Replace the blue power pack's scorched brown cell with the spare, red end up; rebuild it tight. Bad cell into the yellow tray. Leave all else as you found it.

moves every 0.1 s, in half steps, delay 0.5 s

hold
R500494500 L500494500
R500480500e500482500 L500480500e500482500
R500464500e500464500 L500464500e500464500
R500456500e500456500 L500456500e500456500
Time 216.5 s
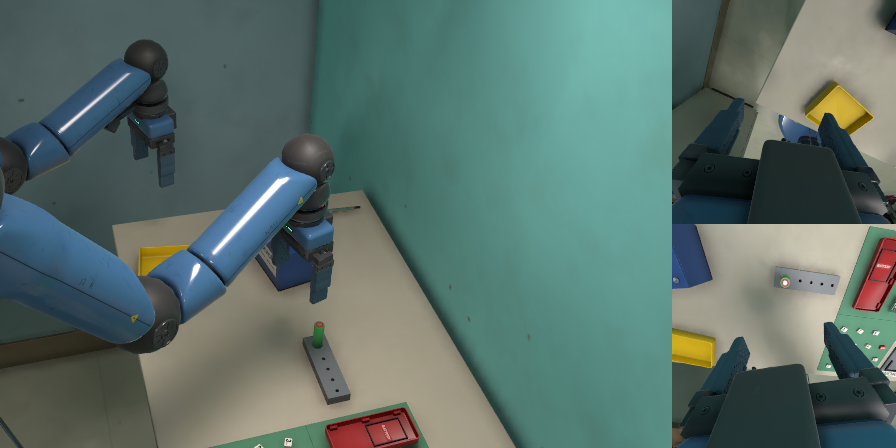C539 R505724487500600500560500420094e455688429 L433734568500600500560500420094e383694508

R498462499e498460499 L499462498e498460499
R498474499e498470499 L499474498e499470498
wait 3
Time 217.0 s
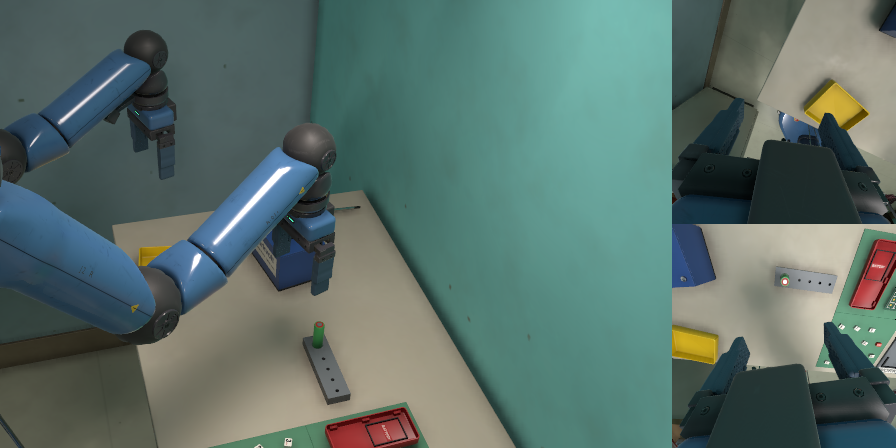C539 R505718487500600500560500420094e455684429 L433728568500600500560500420094e383690509

hold
hold
hold
B503501497
B508502492
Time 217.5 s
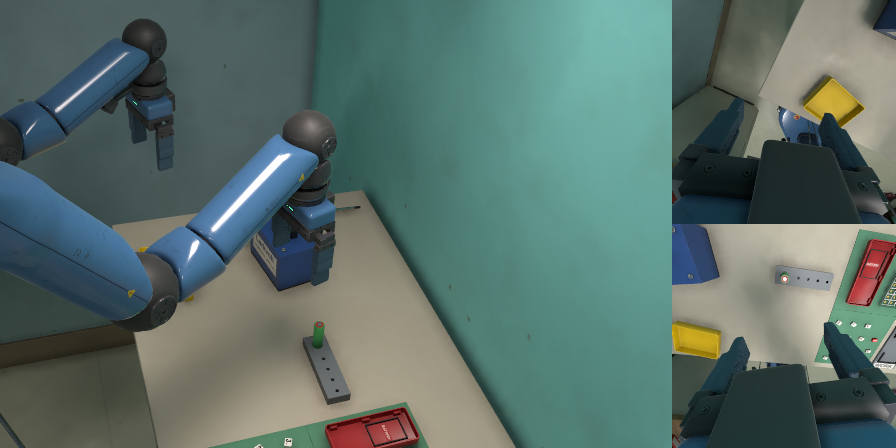C539 R505714487500600500560500420094e455678429 L433724568500600500560500420094e383684508

R502500501 L501500502 B514504488
B518505484
B522506480
B525506477
B528507475
B530507473
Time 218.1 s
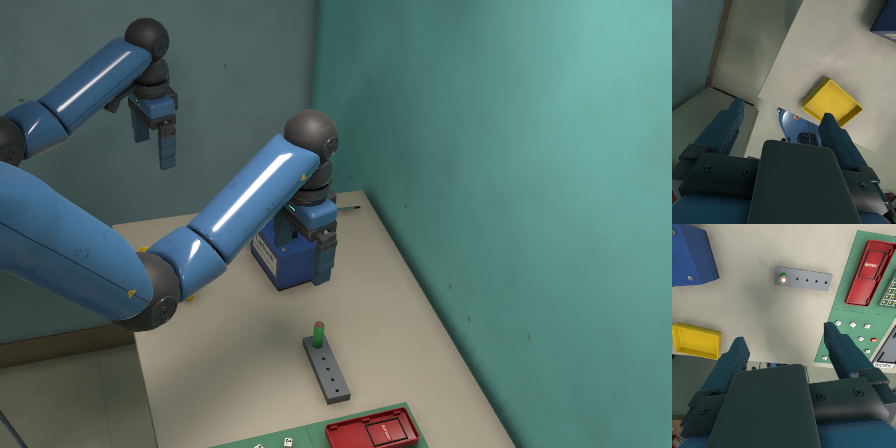C539 R506713487500600500559500420094e456678429 L435723568500600500559500420094e385684509

B531508471
B532508470
B533508470
B532508470
B530508472
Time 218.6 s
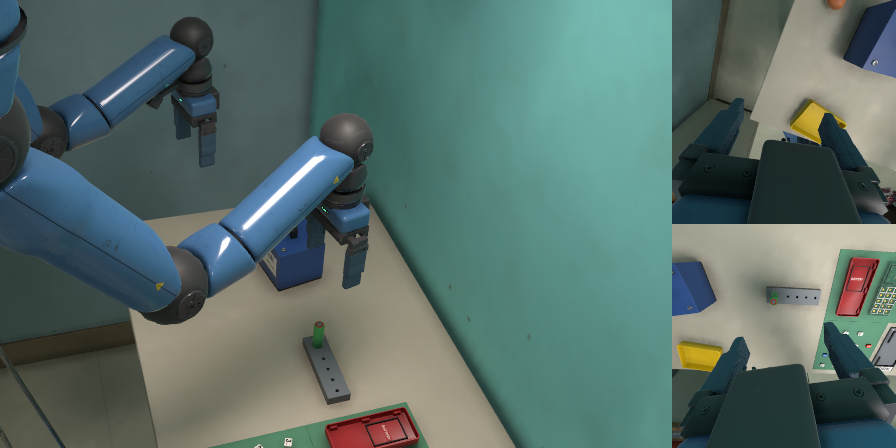C539 R519714487500600500553500415094e465678433 L455724574500600500553500415094e400684518

B528507474
B526506476
B523506479
B519505483
B514504486
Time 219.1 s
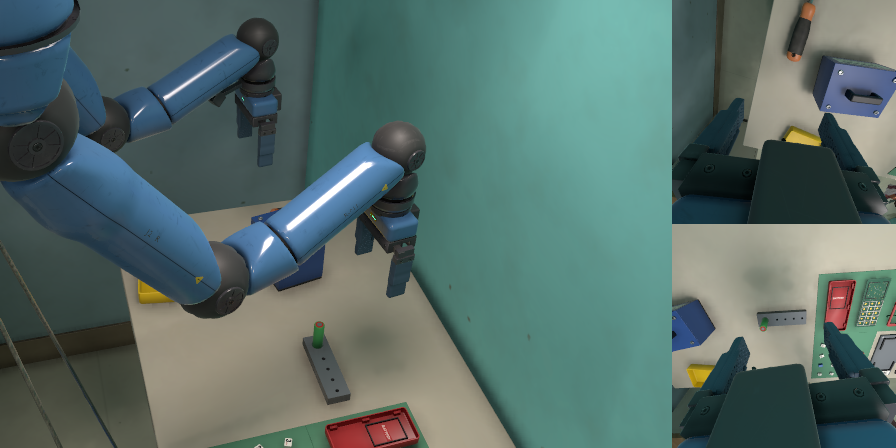C539 R538714484500600500543500410094e477678436 L483724577500600500543500410094e423684528

B510503490
B505502495
hold
hold
hold
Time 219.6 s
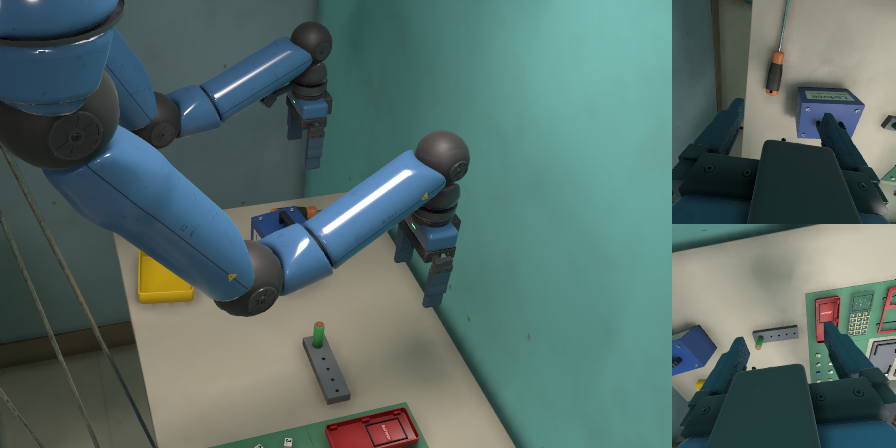C539 R552714480500600500535500406094e487678438 L506724578500600500535500406094e441683535

hold
hold
hold
R493502512503492495461 L499504502500490500461
R480504530505480491500 L499506502500478500500
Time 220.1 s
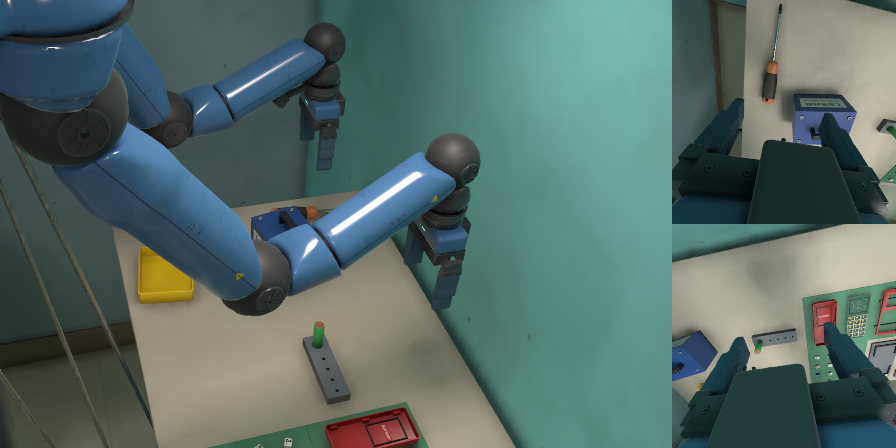C539 R554714479500600500533500406094e489678438 L510724578500600500533500406094e445684536

R458510551501464496500 L497512503500460500500
R442514571498452501500 L498516506500444500500
R434516586497444503500 L500522508500434500500
R432518592497438503500 L502524509500428500500
R430518593497436503500 L500526508500426500500
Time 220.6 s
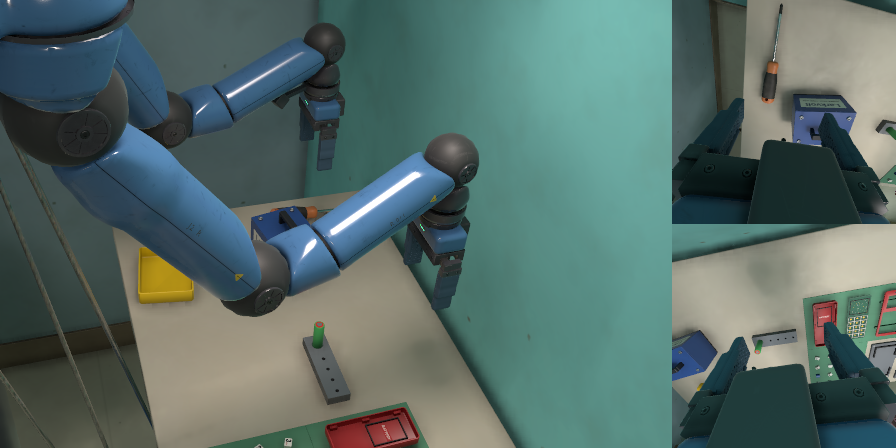C539 R554714480501600501536501407094e488679438 L510724578500600500536500407094e444684536

R430518591498438501500 L500524508501428498500
R431516587499440502500 L500524506501428498500
R438514579502446501500 L500522506500428500500
R454510558502460501500 L500522506500428500500
R472506536500476500500 L500524506500426500500
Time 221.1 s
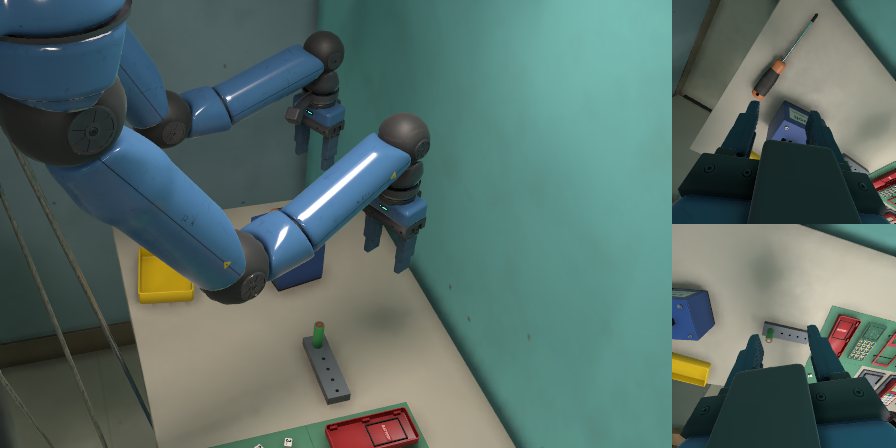C539 R540717497502600501569500428056e481679445 L510728579500600500574500433059e444683536

R489502518500488500500 L500524506500426500500
R497502503 L502522507500428500500
L502524507500428500500
L498524506500426500500
L498524508502426499500
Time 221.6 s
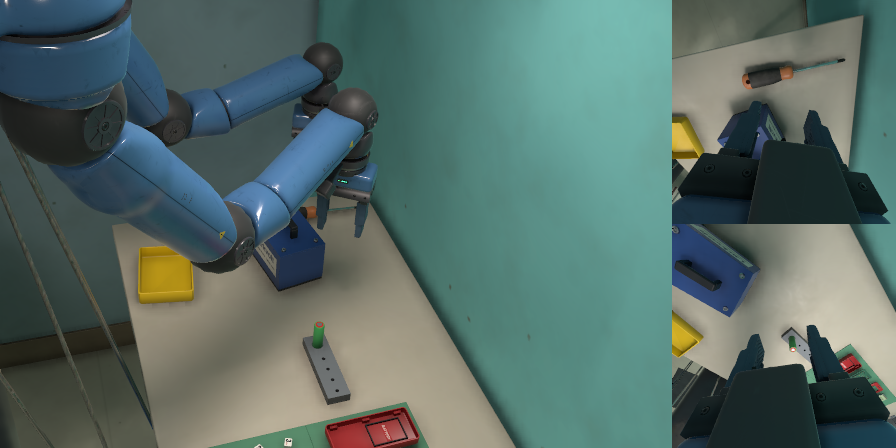C539 R521723521500600500598500478055e476676456 L510736582500600500600500502055e444683537

L500524508502428499500
L500524508500428500500
L502522509500426500500
L502522507500426500500
L500522506500428500500
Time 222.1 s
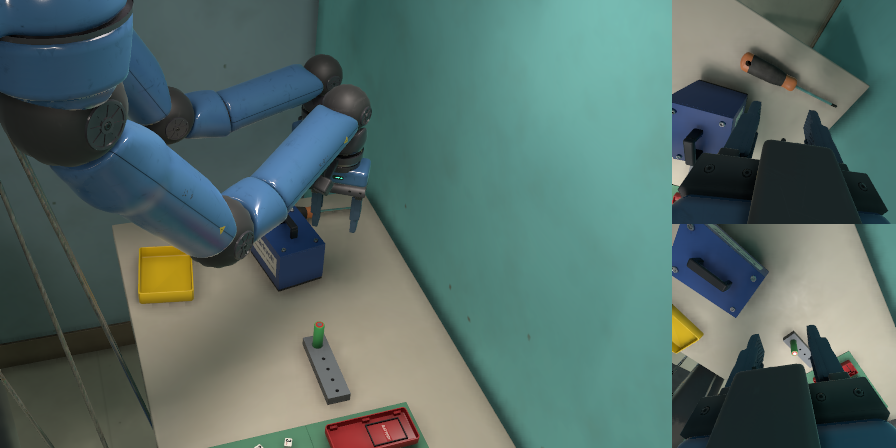C539 R519723523500600500599500483055e476675457 L510743584500600499575501566055e445683538

L500522506501432498500
L498520506501438498500
L499516504500452500500
L501508504500470500500
L501502502500486500500
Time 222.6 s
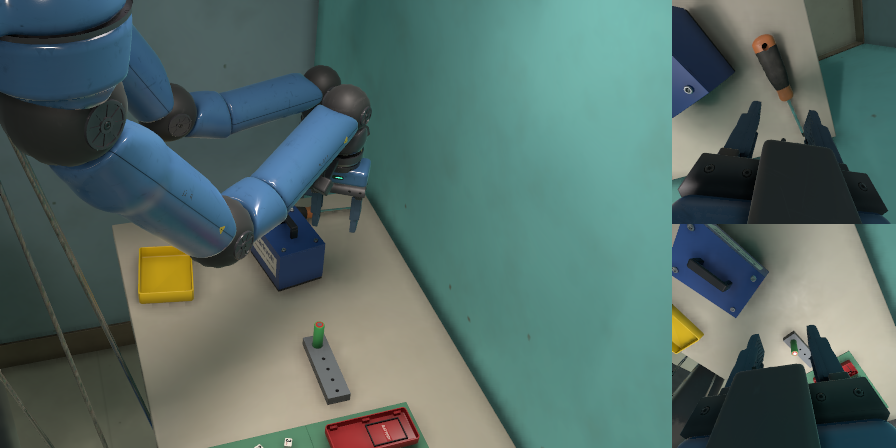C539 R519723523500600500599500483055e476675457 L510750586500600500515500599055e446682539

L500500500
hold
hold
hold
hold
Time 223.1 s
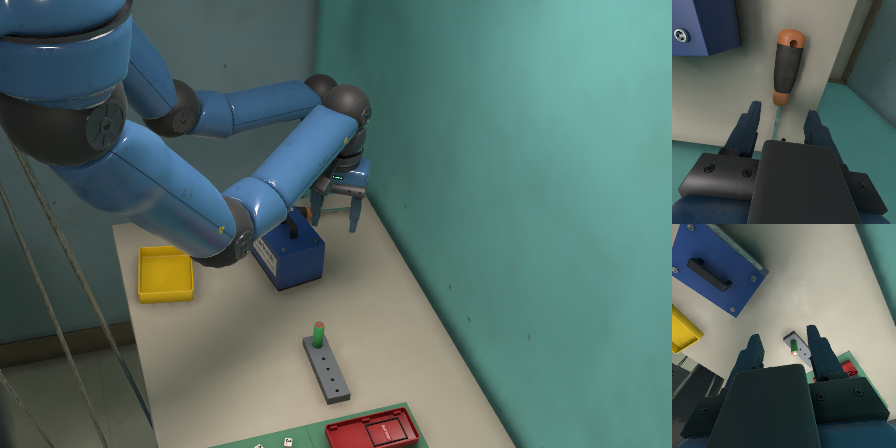C539 R519723523500600500599500483055e476675457 L510755587500600500466500594055e447681541

L498498499
hold
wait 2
L501512496
L502526494500502500500
L500538494
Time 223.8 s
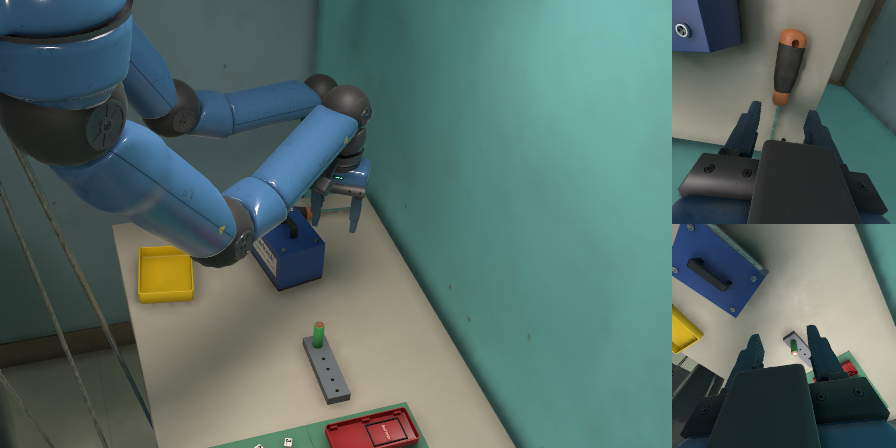C539 R519723523500600500599500483055e476675457 L510755587500600500465500594055e447681541

L500544494
L499546496500502500500
L501540498
L500528500
L500516500
L500506500
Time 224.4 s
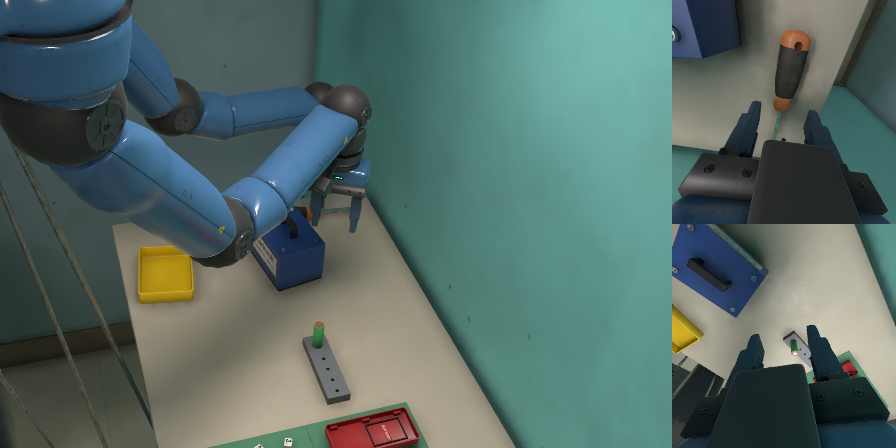C539 R519723523500600500599500483055e476675457 L510760587500600500465500594055e448680541

hold
hold
L500500500500500500460
L500500500500500500460
L500498500501500498460
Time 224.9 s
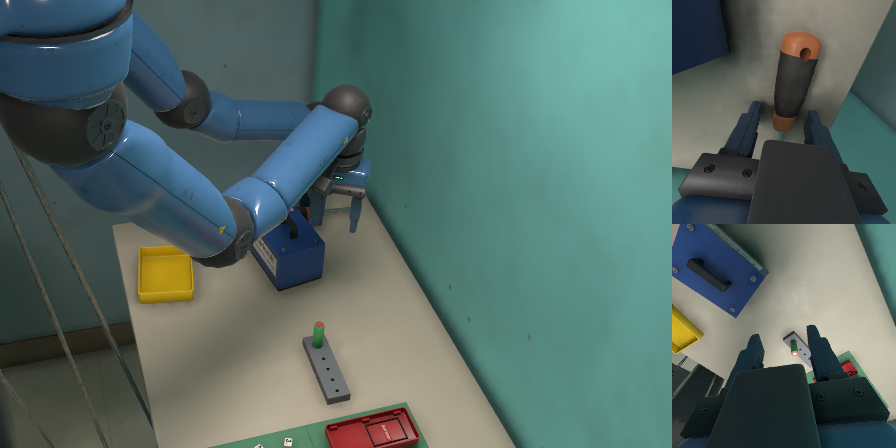C539 R519723523500600500599500483055e476675457 L510769586500600500466500594055e451678543

hold
L500500500500500500460
hold
hold
hold
hold
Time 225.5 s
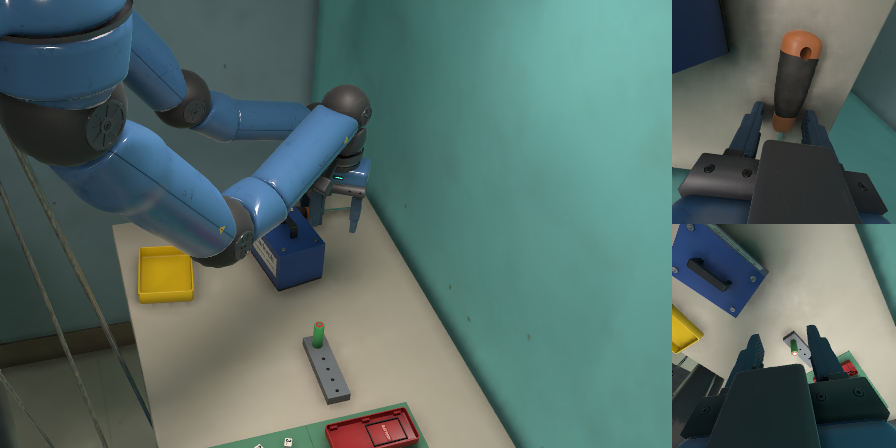C539 R519723523500600500599500483055e476675457 L510769586500600500466500594042e451678543

hold
R500486508503500505500 L498470499501506498500
R497470520505500512500 L495442497501518496500
R492446539507500520500 L488440493501540490500
R486426554511500528500 L482450491500558485500
R479416565513500530500 L478456490503568482500
R469416570511500530500 L478460490505572481500
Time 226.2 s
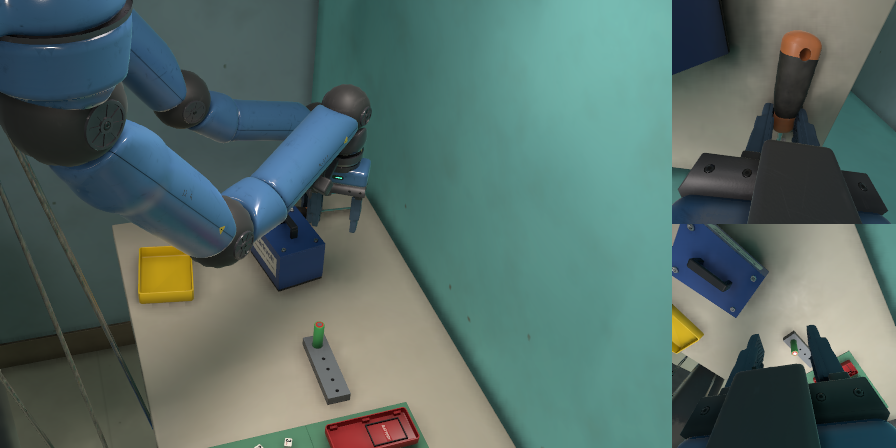C539 R519723523500600500599500483055e476675457 L510769586500600500466500594027e451678543

R460418574511500528500 L478462488507574481500
R451422574510500525500 L480460490510572480500
R444428572509500521500 L480460490514572479500
R435432572509500519500 L478460490516570479500
R433440571508500517500 L478460488518570480500
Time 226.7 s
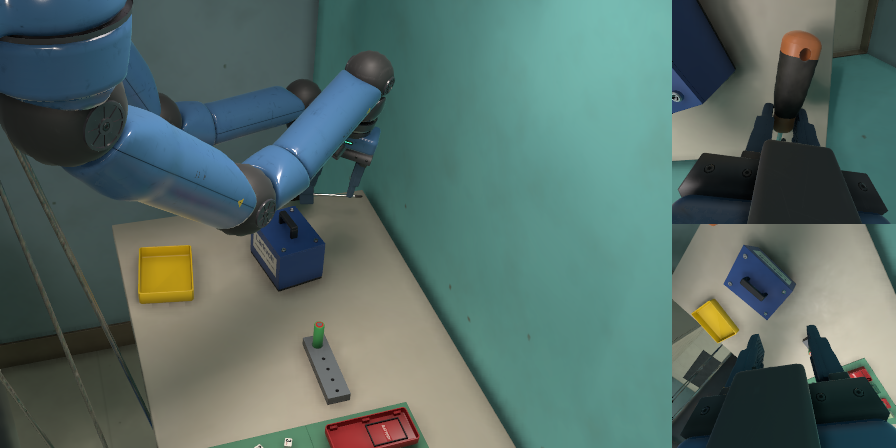C539 R516708535480598508596521484055e483665466 L507755584511599499507500600027e438686536

R437446566507500514500 L478460488520570478500
R452460547505500512500 L480460489525568478500
R471474530 L480460489527568478500
R488488513501500502500 L480460489528566479500
L480458490531564477500
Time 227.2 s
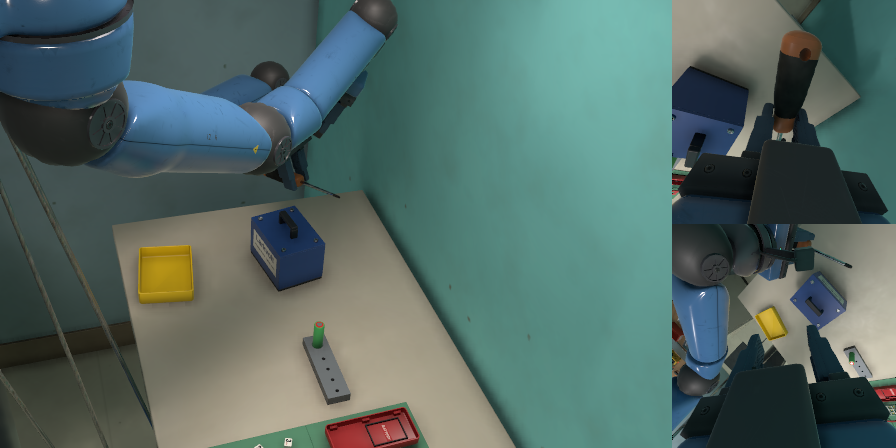C539 R502687555459590515589543487055e486650478 L502744582529596497567482572027e426691529

L480458489533564476500
L480460489535564476500
L478460490537562477500
L478458490539560477500
L480458490542558476500
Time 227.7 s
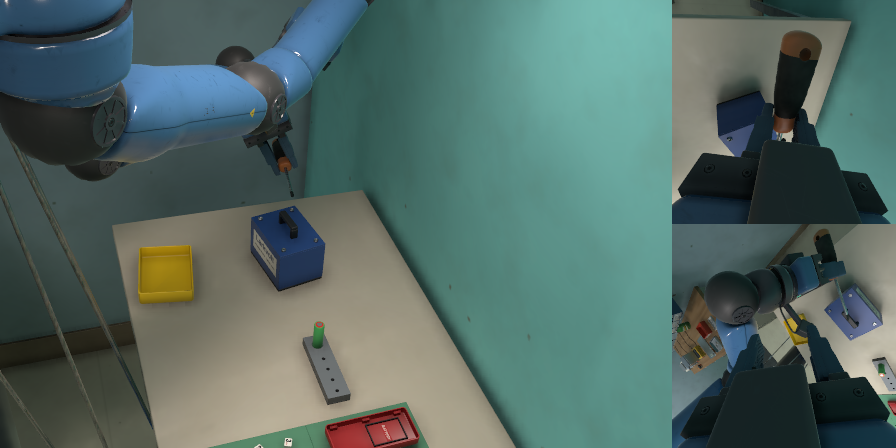C539 R491678566451586518585551488055e484641485 L496733579545589495589456512027e417693522

L480458489544556474500
L478458488546554475500
L478458490548552476500
L478458490548552474500
L478458490550550474500
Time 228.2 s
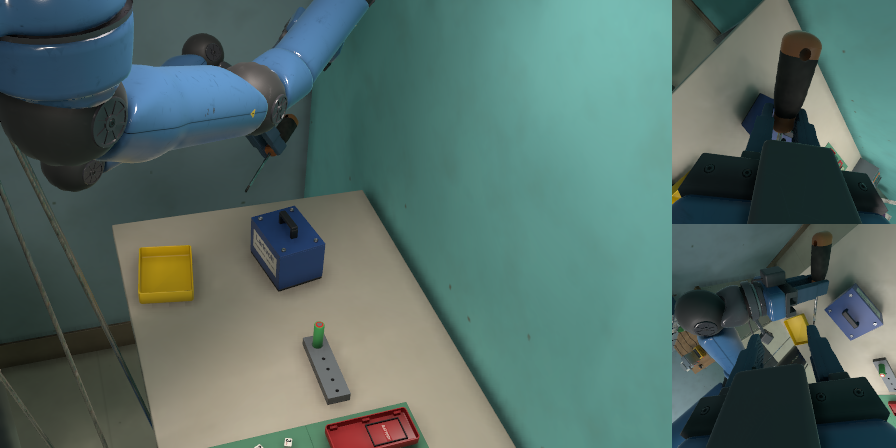C539 R491678566451585518585551488055e484641485 L490722576560579492565446447027e411693515

L480460490552544475500
R498500499 L482462491548540476500
R494508500 L486472492536530483500
R489520503 L491482495523518490500
R481534507 L497492497512508495500
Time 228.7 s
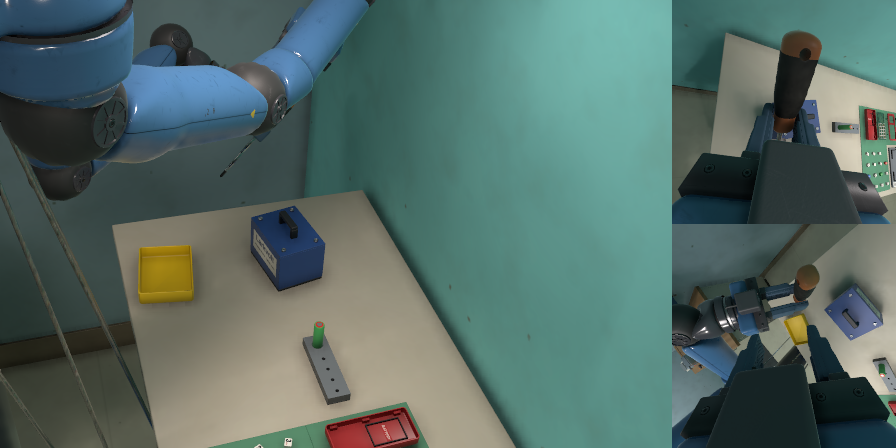C539 R491678566451585518585551488055e484641485 L484710573574567490515470406027e408693509

R474544512
R470548511
R470548511
R475542508
R481532507
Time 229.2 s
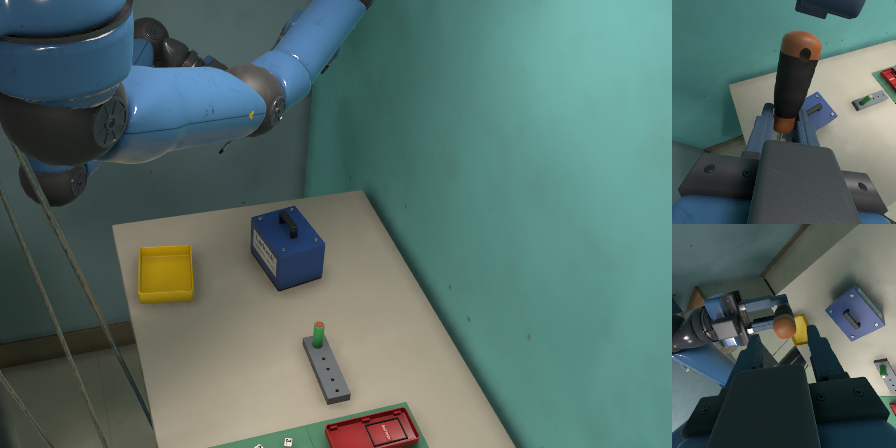C539 R490680566451585518585551488055e483642485 L480702571582557489481508402027e407693505

R488522505
R493512502500500500460
R498506501500500500460
R498500499500500500460
R500498500500500500460
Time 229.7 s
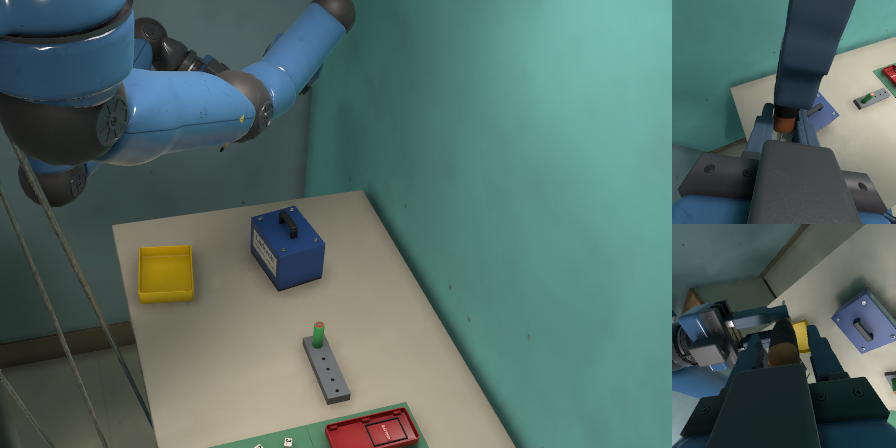C539 R482692569451585518585551488055e479644485 L480702570582556489481510402027e407693504

R500500500500500500466
hold
hold
R500500500500502500500
hold
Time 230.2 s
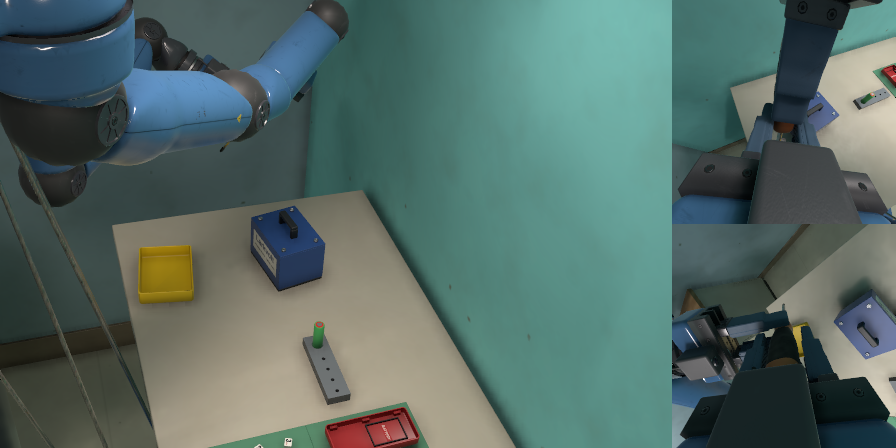C539 R480696570451585518585551488034e478645486 L480702570582556489481510402027e407693504

L498498499
hold
hold
hold
L500498500501500498528
hold
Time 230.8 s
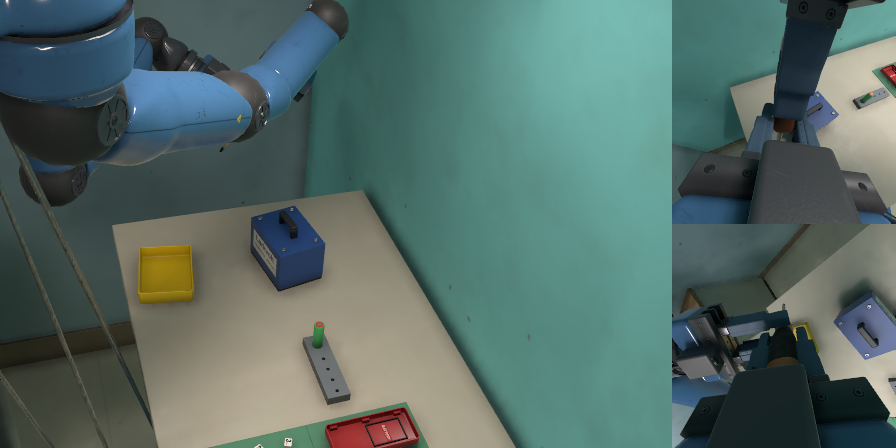C539 R480696570451585518585551489030e478645486 L480702570582556489480509402027e407693505

hold
hold
hold
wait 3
R501498498498504499500 L489494501
R505500497492514500500 L472482503
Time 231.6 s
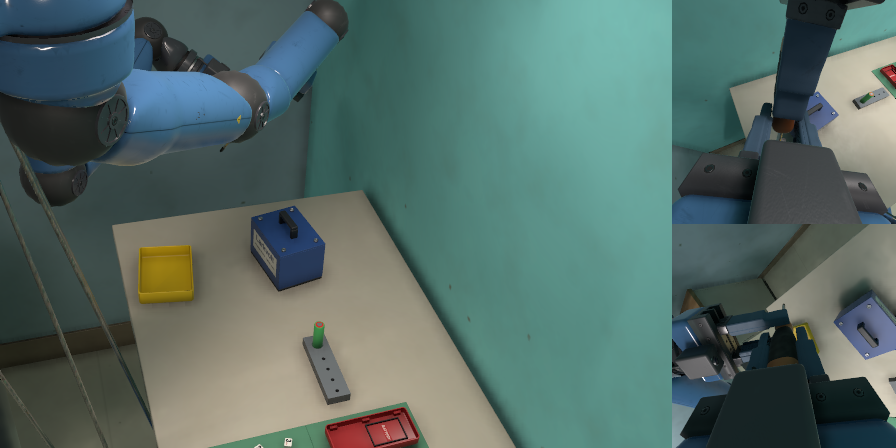C539 R480696570451585518585551488030e478645486 L480702571582556489480510402038e407693505

R510504494482528499500 L457468505
R517506492472544497500 L450460507
R521508491466558495500 L446484510
R521510491465564493500 L443534514
R523512492467568493500 L440570517
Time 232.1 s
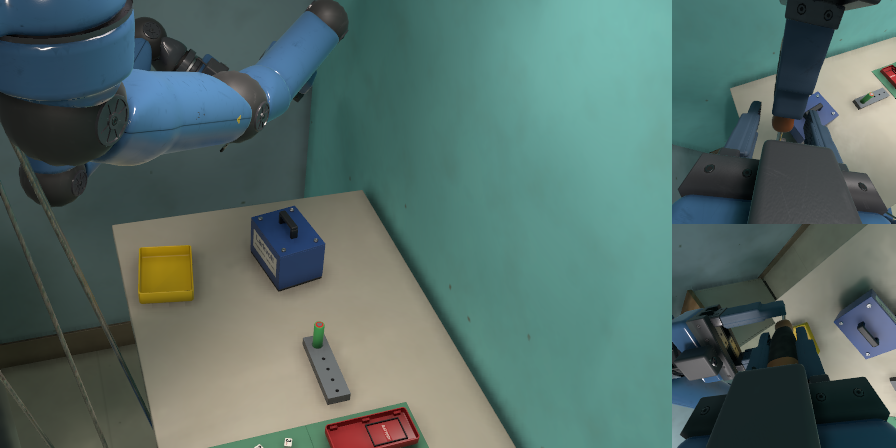C539 R481696570452586518585551487030e478645486 L479701571582556489480510402055e407693505

R523510490469570492500 L438580517
R523510490469570492500 L444578514
R523510490472570490500 L458576511
R523508490476572489500 L473558507
R523508490478572488500 L489528503
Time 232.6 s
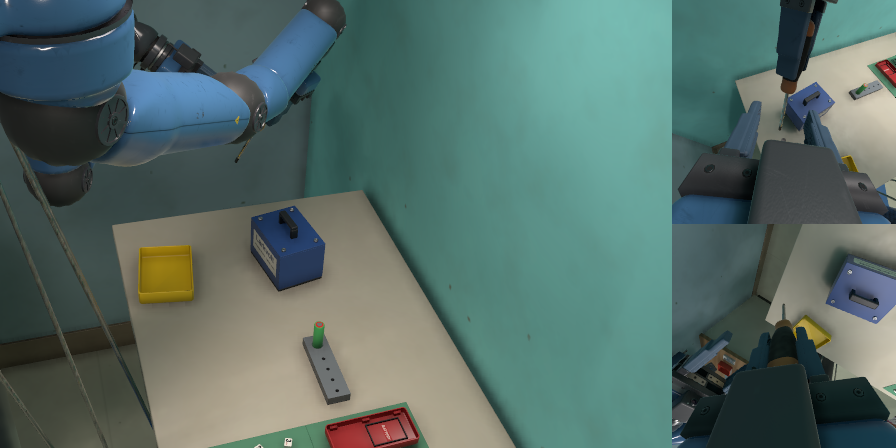C539 R485698568462592514570538440030e477645486 L465699573582556489480510402055e409693505

R523510490481574487500 L498506499
R523508490483574487500
R523510490485572486500
R523510492488572484500
R519518493491560487500
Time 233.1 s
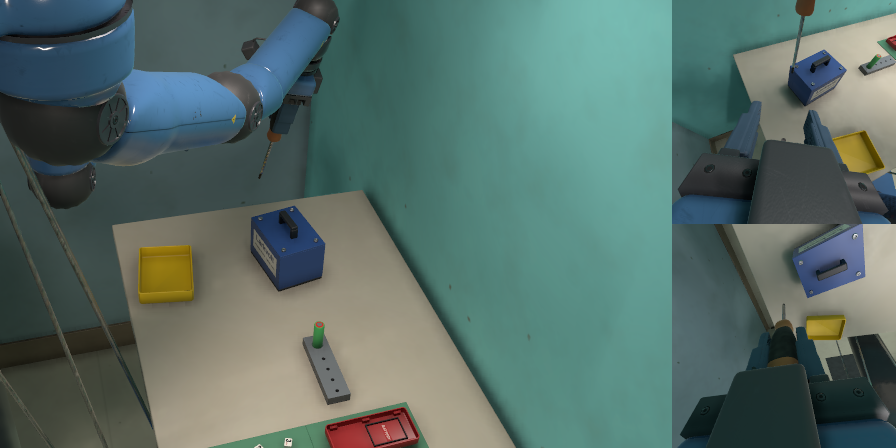C539 R492701565478597508517512402030e475646486 L452719577583555489480510402055e411693504

R512530495496540491500
R507530498497520495500
R503516497499508498500
hold
hold
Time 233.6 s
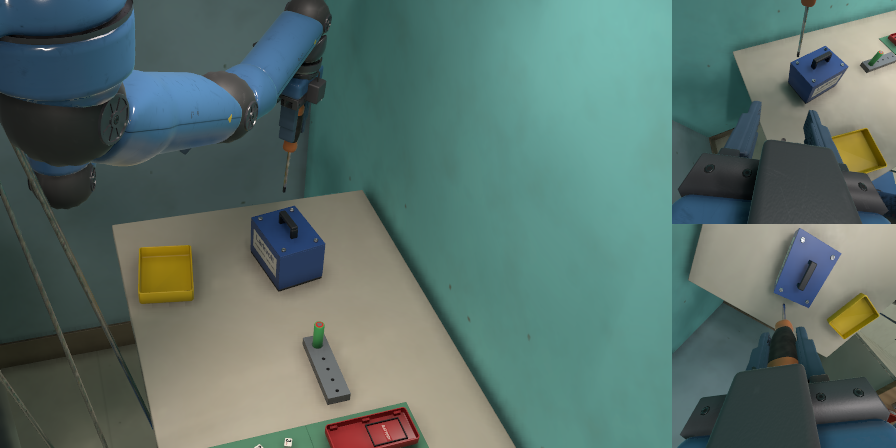C539 R499704563495600502450499413030e474646487 L452719577582556489480510402055e411693504

hold
R498516499
R499530502500490500500
R499522502500450500500
R500506500500406500500
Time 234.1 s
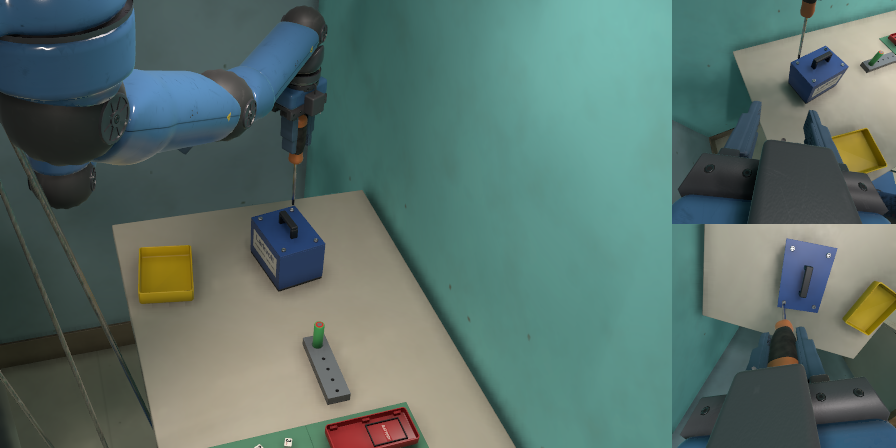C539 R500710562500600500434500425030e473645487 L452719577582556489480510402055e411693504

R499506498500386500500
R501506498499382502500
R501506498499382502500
R499506498500382500500
R499504498500382500500
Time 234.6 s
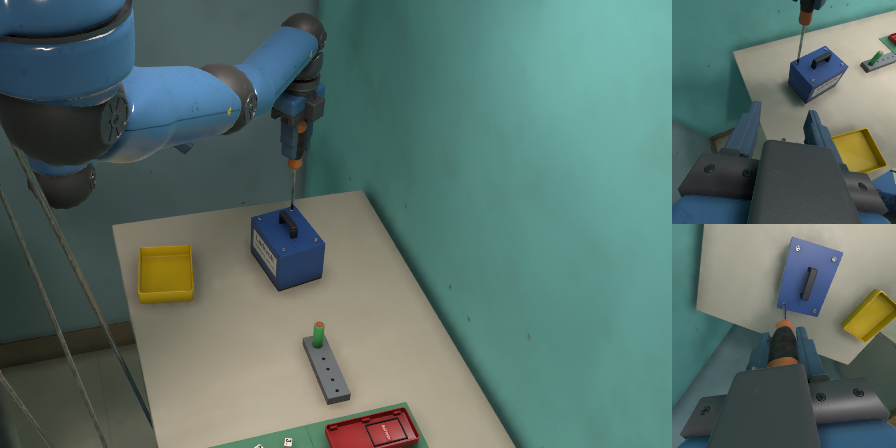C539 R500713562500600500440500420030e473643488 L452719576582556489480510402055e411693504

R501504498500380500500
R501504496500382500500
R501504498500382500500
R502504499500382500500
R502504499500382500500
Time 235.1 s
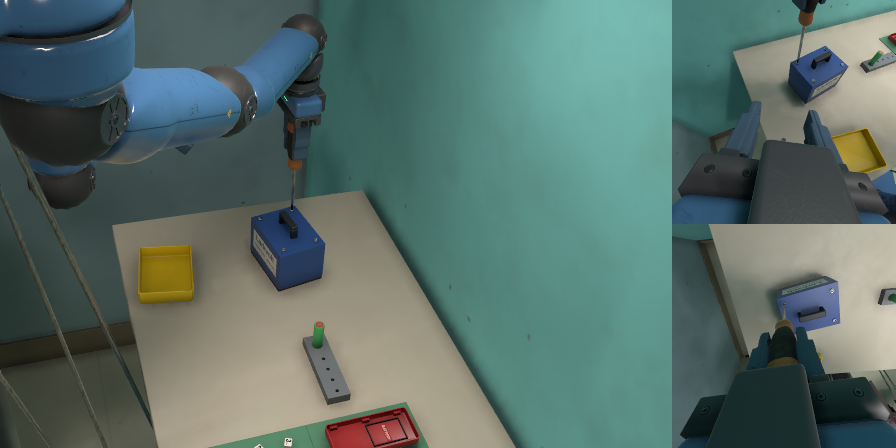C539 R500713562500600500551500414030e473645487 L452719577582556489480510402055e411693504

R502504499500380500500
R502504499501380498500
R502504499501382498500
R502504501501382498500
R502504501500382500500
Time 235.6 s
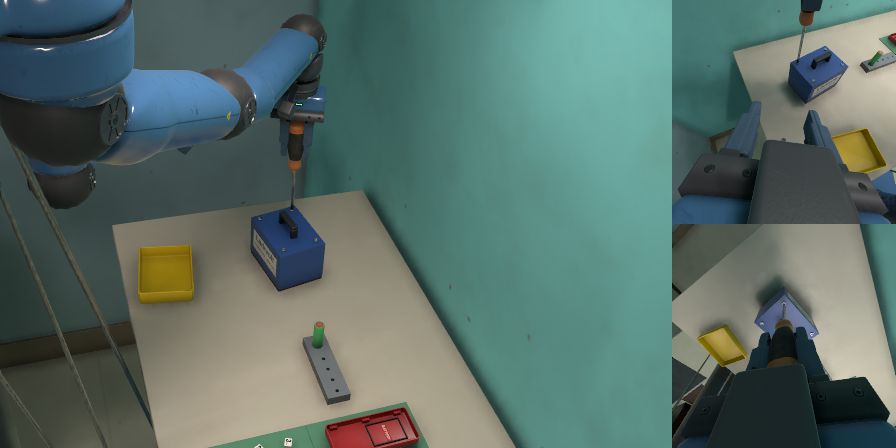C539 R500713562500600500600500507030e473645487 L452719576582556489480510402055e411693504

R502504501500382500500
R502504501500382500500
R501504502500382500500
R499504502500382500500
R500504500501388498500
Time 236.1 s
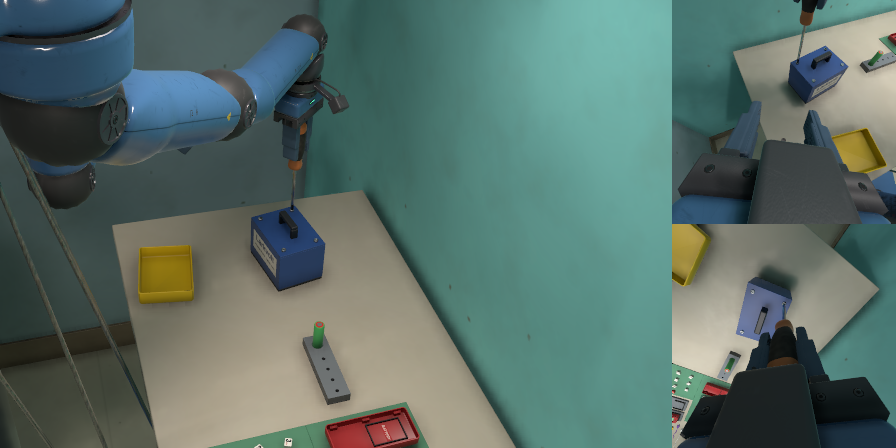C539 R500713562500600500538500593030e474645487 L452719576582556489480510402055e411693504

R500504500502430501500
R502504501500476500500
R500504500500496500500
hold
hold
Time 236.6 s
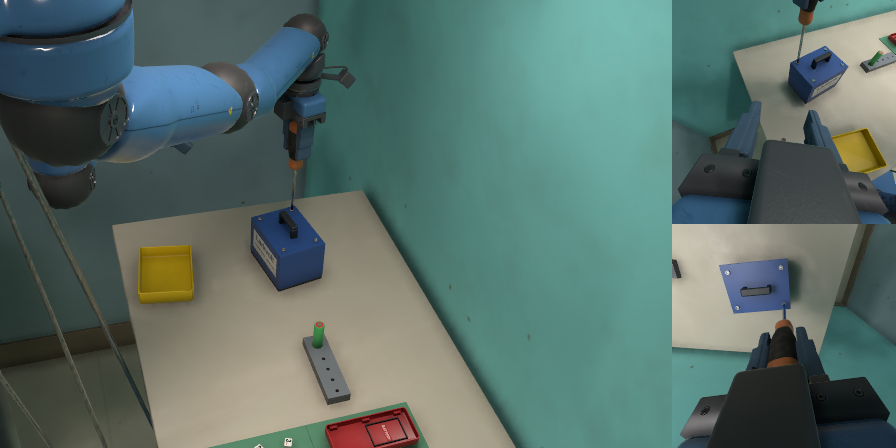C539 R501713562500600500434500575030e474643488 L452719576582556489480510402055e411693504

R500492500
R500482500500508500500
R501484498500550500500
R499492498500594500500
R499498498500614500500
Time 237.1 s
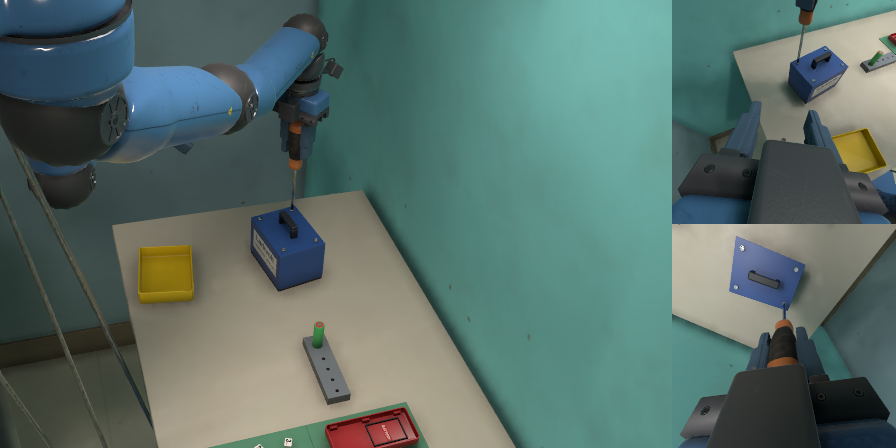C539 R501713562500600500414500551030e474643488 L452719576582556489480510402055e411693504

R498498499501618498500
R498500499501618498500
R498500499500618500500
R501500498500618500500
R501498498500618500500
